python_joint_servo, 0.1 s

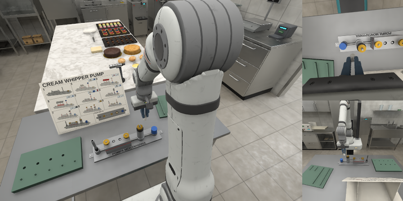R joints 4 10 126 0 44 -4, 452 -28 175, 0 0 -100, 0 100 0, 9. Torso joints 578. Base. Camera 0 120 715, 68 -27 -68, -37 -93 0
arm.servo_j([0.071, 0.174, 2.193, -0.004, 0.772, -0.069])
arm.gripper.move(0.009)
torso.move(0.578)
base.move(0.000, 0.000, 0.000)

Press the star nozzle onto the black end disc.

arm.servo_j([-0.001, 0.142, 2.224, 0.006, 0.776, -0.004])
arm.gripper.move(0.000)
